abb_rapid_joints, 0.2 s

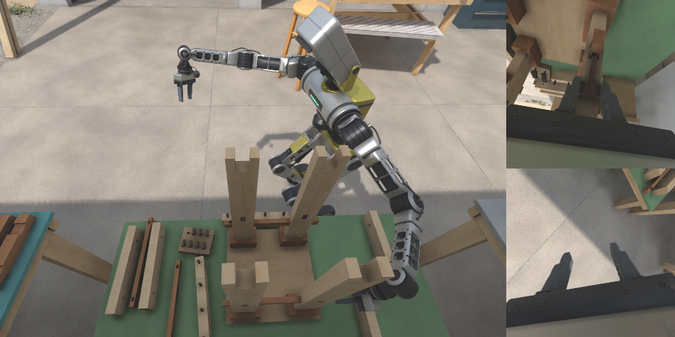R joints 83 36 -56 34 -97 91 -140, 623 -362 392, 21 35 -91, 65 65 40, 59. L joints 138 117 -118 72 95 -79 123, 295 669 324, 55 -15 -82, 26 97 0, 31. Torso joints 246. Base. Camera 621 685 1194, -20 -54 -82, -95 30 3
T_ROB_R: MoveAbsJ [83.4,36.2,-56.1,34.4,-96.6,91.3,-140.0], vmax, fine, tool0;
T_ROB_R: g_MoveTo 58.9;
T_ROB_L: MoveAbsJ [137.6,116.5,-117.5,71.9,95.0,-79.4,123.2], vmax, fine, tool0;
T_ROB_L: g_MoveTo 30.9;
Set_torso [246.4];
Set_base [0.0,0.0,0.0];

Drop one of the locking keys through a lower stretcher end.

T_ROB_R: MoveAbsJ [83.4,36.3,-56.1,34.5,-96.6,91.3,-139.9], vmax, fine, tool0;
T_ROB_L: MoveAbsJ [137.9,116.7,-118.7,71.7,95.3,-78.5,122.8], vmax, fine, tool0;
T_ROB_L: g_MoveTo 0.4;
Set_base [0.0,-0.1,0.0];
